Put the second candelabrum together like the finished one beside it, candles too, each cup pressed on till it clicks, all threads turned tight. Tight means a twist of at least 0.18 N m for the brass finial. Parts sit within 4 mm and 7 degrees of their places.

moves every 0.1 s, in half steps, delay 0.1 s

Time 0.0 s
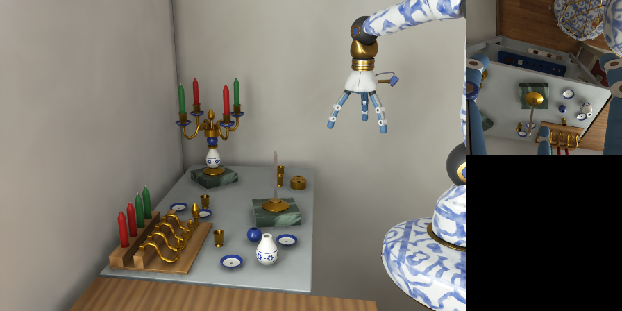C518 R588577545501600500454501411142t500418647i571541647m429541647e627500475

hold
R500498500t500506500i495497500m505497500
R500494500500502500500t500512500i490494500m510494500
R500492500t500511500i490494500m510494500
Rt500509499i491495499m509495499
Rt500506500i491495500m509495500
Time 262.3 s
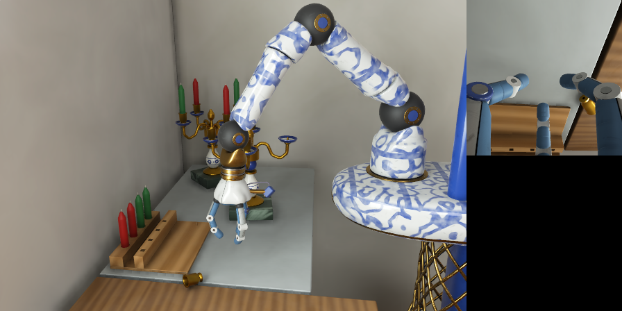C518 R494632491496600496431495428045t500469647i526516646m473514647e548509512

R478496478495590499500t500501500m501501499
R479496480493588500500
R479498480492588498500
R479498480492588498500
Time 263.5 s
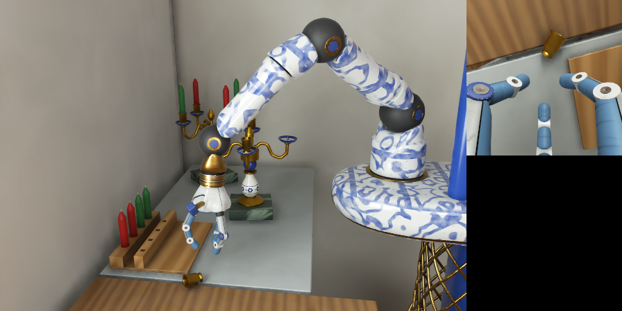C518 R480632477490599492457503590044t500470647i526516646m474515646e549518491

R478502478488588495500
R479502480490588494500
R479504480489588493500
R478506478487588494500
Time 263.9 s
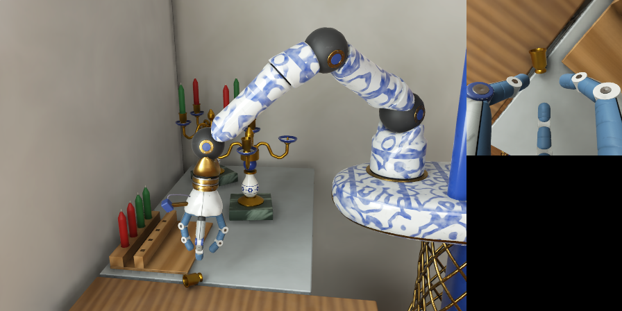C518 R476632473489599491520511597044t500470647i526516646m474515646e549523485

R476506479487586494500
R477508476488582495500
R477516476491566496500
R478522478494546497500
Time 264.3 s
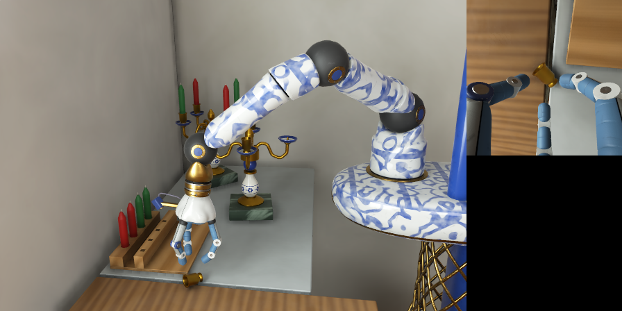C518 R471634468487599489569517570044t500470647i526516646m474515646e548530480

R485516486495522499500
hold
hold
R501500502501500502500
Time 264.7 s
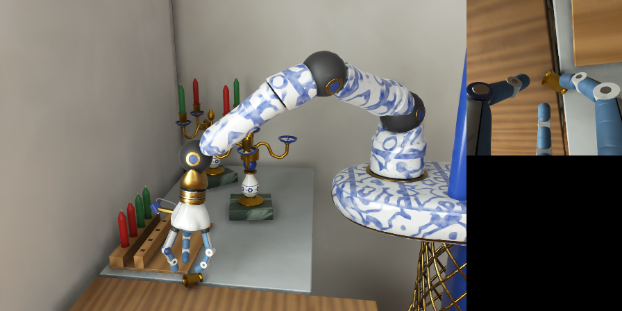C518 R469637466487598488576518562044t500470647i526516646m474515646e547533479

hold
hold
R492508498509502488500
R485518495516506477500
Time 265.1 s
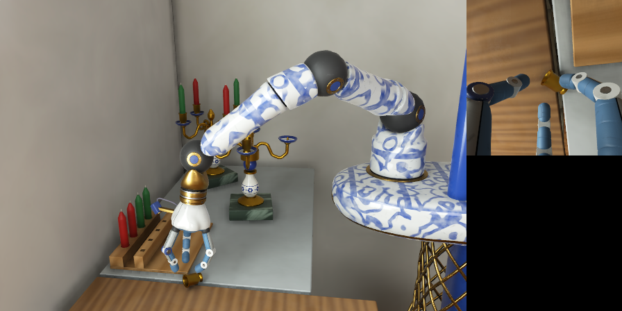C518 R468637466489599491577514562044t500470647i526516646m474515646e546536478

R485526495519506473500
R491526496517504478500
R497526499509502488500
R500526500502502496500
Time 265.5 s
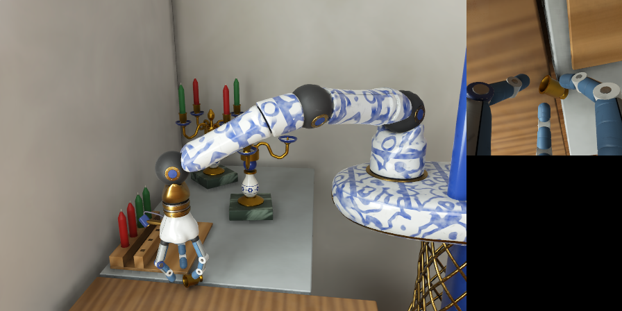C518 R467643466504600503580495560044t500470647i526516646m474515646e539553480

R501524502
R500522500
R500514500
hold
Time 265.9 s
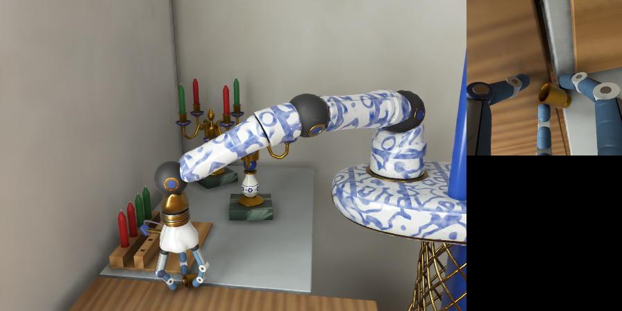C518 R467647466504600503580495560044t500470647i526516646m474515646e539556480

hold
hold
Ri492495500m509495501
Ri491494500m510494499
Ri485491493m516491493
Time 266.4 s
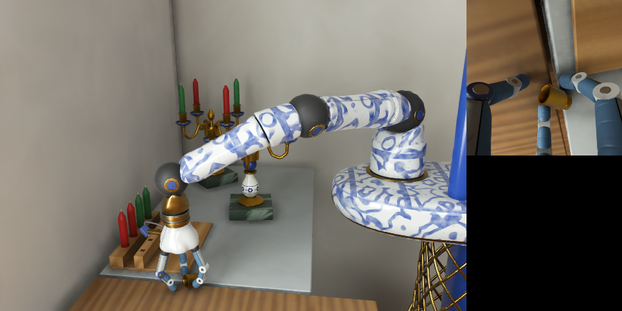C518 R467647466504600503580495560039t500470647i523514647m478513647e539556480

Ri485491492m516491492
Ri484493492m516493492
Ri482497492m518496492
Ri480500492m518498492
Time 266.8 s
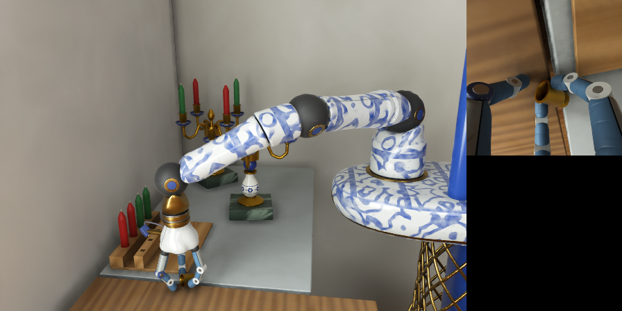C518 R467647466504600503580495560031t500470647i520506644m481506645e539556480

Rm518499492
hold
Ri481499492
hold
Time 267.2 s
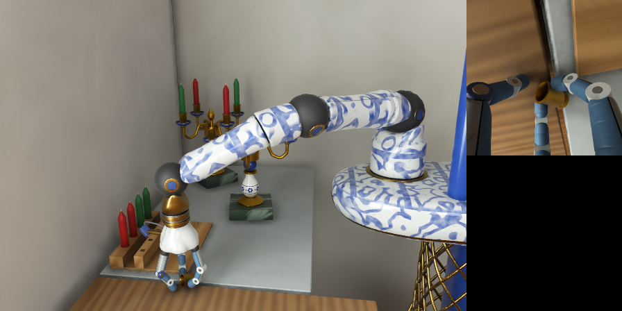C518 R467647466504600503580495560031t500470647i519507644m481506645e539556480

hold
R500482500
R500464500502496499500
R504458502504484500500
